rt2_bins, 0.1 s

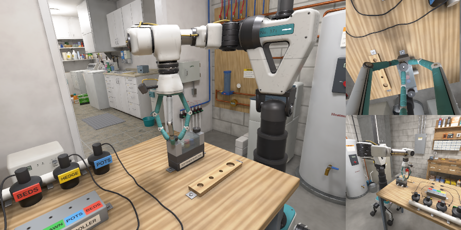R 477 -138 109, 0 0 -100, -75 -66 0, 32, tips 0 -23 199, 20 11 199, -19 11 199. Base. Camera 858 274 365, -65 -70 -30, -71 70 -7

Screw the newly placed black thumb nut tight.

0 128 128 128 127 128 170 207 128 128 128 128 128 128 128 128 128 128 128 128
